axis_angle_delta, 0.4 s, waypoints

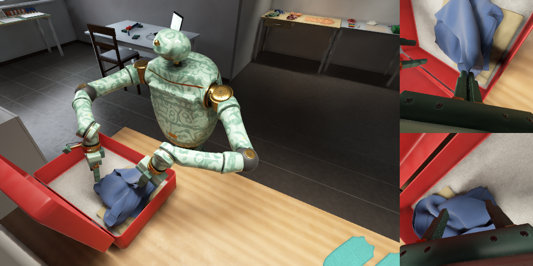R 582 -79 155, 24 6 -97, -36 -92 -15, 75. L 520 138 182, 27 -49 -83, -2 86 -51, 3. Base. Camera 838 605 895, -65 -40 -65, -55 84 3

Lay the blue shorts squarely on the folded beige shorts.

right position: -0.8 0.6 -3.2; rotation: -0.21 0.22 -0.95 14.7; gripper: 6.5
left position: 0.0 0.0 0.0; rotation: -0.97 0.22 -0.08 0.1; gripper: 0.1
base: 0.0 0.0 0.0
